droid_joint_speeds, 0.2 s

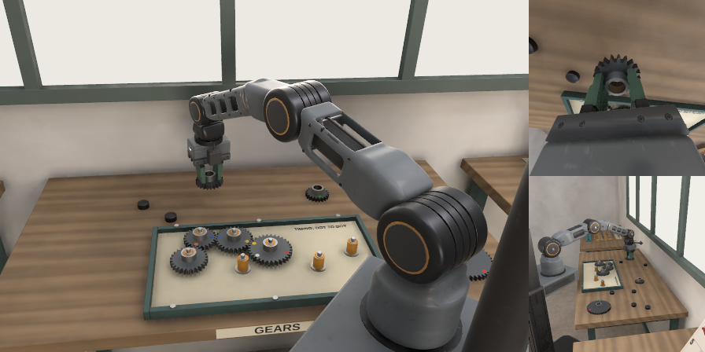R joints 18 68 46 -1 62 10, 666 -198 92, 6 -3 -100, -47 -88 0, 32. Torso joints 579. Base. Camera -56 577 710, 50 -70 -51, -81 -59 2

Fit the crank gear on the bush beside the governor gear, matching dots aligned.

[-0.07, -0.68, 1.29, 0.00, -0.62, -0.06, 1.00, 0.000, 0.000, 0.000, 0.00]
